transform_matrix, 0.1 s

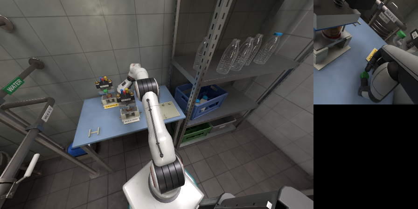R 711 -144 822, 0 0 -100, 18 98 0, 11, tips 24 42 155, 25 86 157, 9 62 96, -14 58 86, -31 58 77. Base. Camera 5 102 1461, 54 -46 -70, -65 -76 0
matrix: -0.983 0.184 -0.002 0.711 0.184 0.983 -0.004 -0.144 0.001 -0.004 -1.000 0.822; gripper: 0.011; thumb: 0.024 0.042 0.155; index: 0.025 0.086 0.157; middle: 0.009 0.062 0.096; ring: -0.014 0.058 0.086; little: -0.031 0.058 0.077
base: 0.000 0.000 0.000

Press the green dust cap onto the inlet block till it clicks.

matrix: -0.976 0.218 -0.004 0.709 0.218 0.976 -0.004 -0.143 0.003 -0.004 -1.000 0.857; gripper: 0.000; thumb: 0.024 0.045 0.154; index: 0.025 0.083 0.155; little: -0.030 0.057 0.077
